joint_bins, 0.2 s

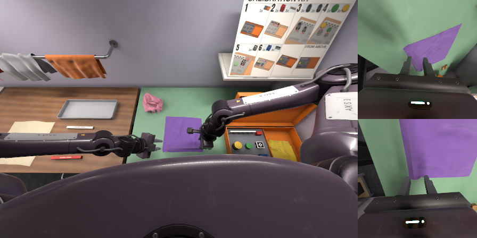R joints 84 46 -123 125 -55 -23 78, 298 -146 72, 1 10 -100, 99 -12 -1, 36. L joints 77 60 -131 128 -11 -23 -168, 307 81 82, 21 -53 -83, 84 -33 42, 30. Torso joints 800. Base. Head -6 62. Camera 119 -6 712, 47 -5 -88, -10 -99 0

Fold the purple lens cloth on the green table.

128 128 128 128 128 129 128 84 128 128 129 128 127 127 133 69 128 128 128 128 128 128
